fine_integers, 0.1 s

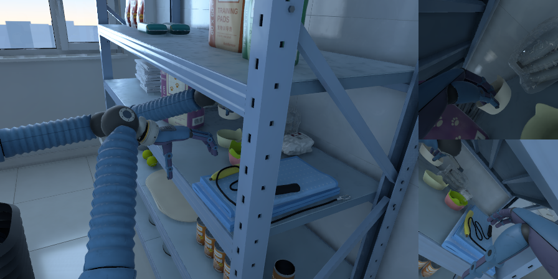R 739 -296 129, 45 -3 -89, 89 -6 45, 116, tips 15 -28 138, 23 111 142, 6 111 142, -11 112 137. L 1093 100 117, 45 38 -81, -66 -47 -59, 0, tips 15 -33 144, 23 -50 142, 6 -47 141, -11 -50 137. Camera 430 -984 532, 43 81 -40, 89 -45 4
73915,-29631,12878,20236,18830,4534,11620,1477,-2759,13847,2310,11086,14199,618,11103,14201,-1082,11182,13720,109325,9996,11687,-22698,11547,-3259,0,1472,-3339,14414,2311,-4952,14215,642,-4704,14132,-1070,-5029,13717

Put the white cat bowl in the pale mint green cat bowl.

73925,-29637,12843,20239,18824,4526,11620,1491,-2744,13868,2302,11055,14203,614,11123,14199,-1073,11105,13696,106503,6341,12161,-22486,12517,-3631,0,1626,-5332,14189,2098,-3949,13752,607,-4277,13919,-1052,-4705,13575
